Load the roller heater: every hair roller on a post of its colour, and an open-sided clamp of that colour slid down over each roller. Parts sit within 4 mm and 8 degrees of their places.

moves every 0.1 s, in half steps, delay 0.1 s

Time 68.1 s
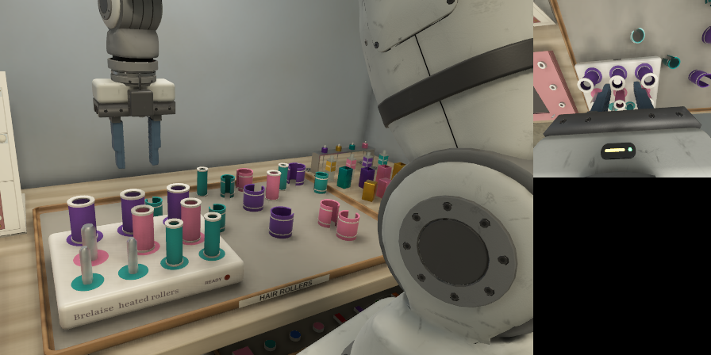C521 R450552403500600500587500549041e500439347

R530528603
R530534601
R530534603
R530534603
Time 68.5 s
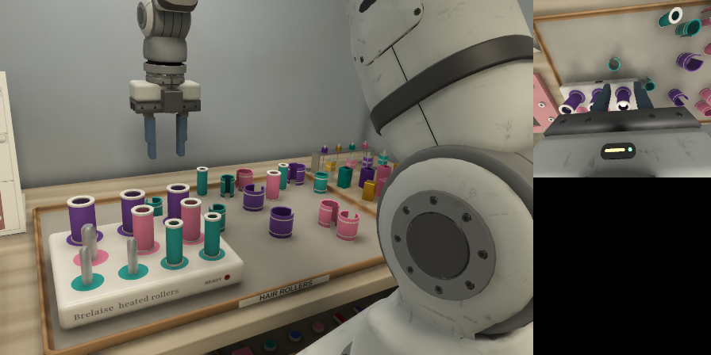C521 R456557426500600500587500549041e500447361

R532536601
R532536601
R530538598
R522536576
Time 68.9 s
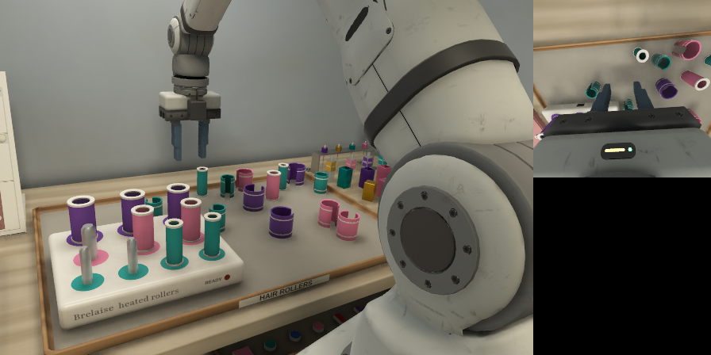C521 R463564448500600499587500549041e500459376

R515532551
R509518525
hold
hold
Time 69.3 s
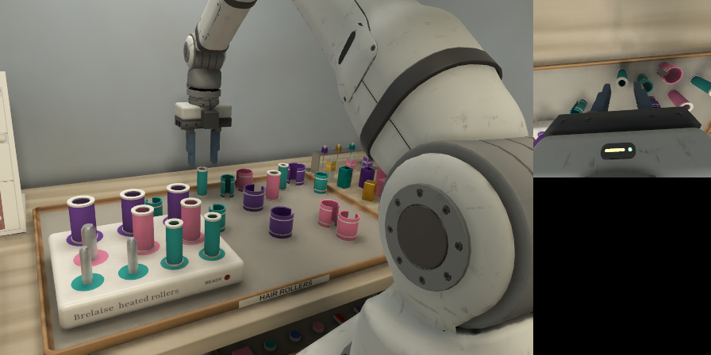C521 R467571460500600500587500549041e501469385

hold
hold
hold
R498518500
R496536500
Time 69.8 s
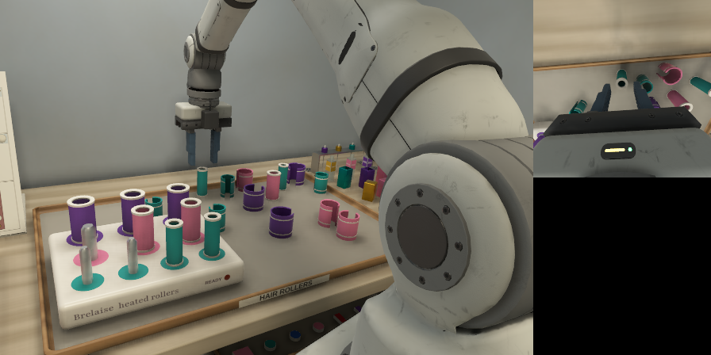C521 R467571460500600500587500549041e501469385

R498544500
R500538498500500500477
R500524498
R500510500
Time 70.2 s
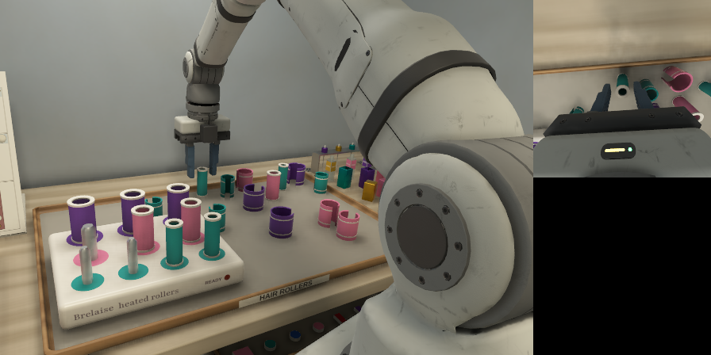C521 R466579460500600500587500549041e499473387

hold
hold
hold
R500492500
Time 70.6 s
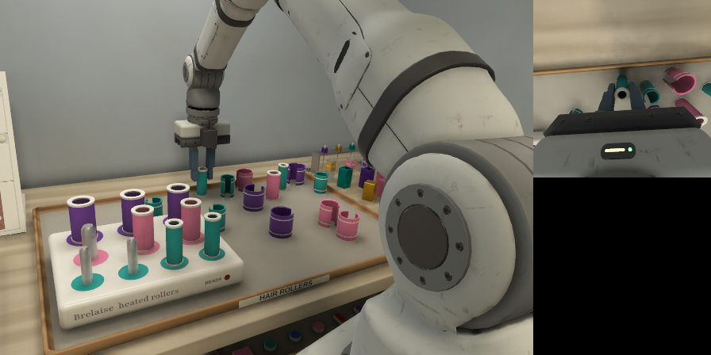C521 R466581460500600500587500549024e499474387

R500470500500500500493
R500444498500500500504
R498422484
R497410468
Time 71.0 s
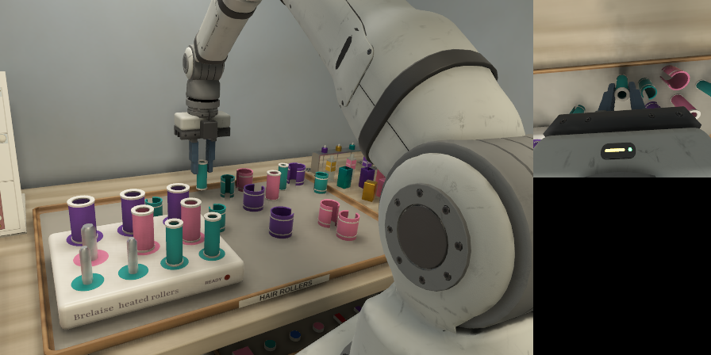C521 R466576460500600500587500549023e500471386

R494420442
R492440418
R490460402
R490472397
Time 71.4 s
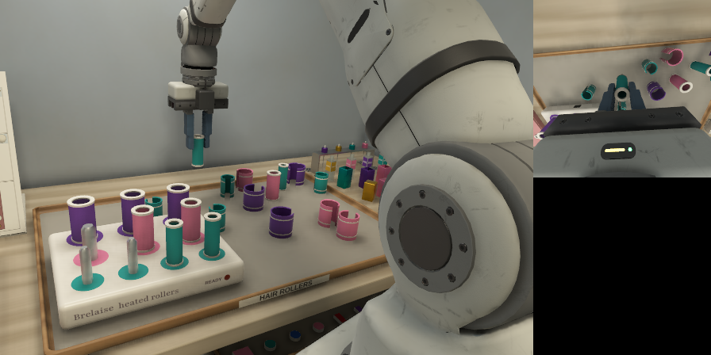C521 R465558449500600500587500549024e502456374

R490478397
R490480397
R487480395
R487480395498500500500
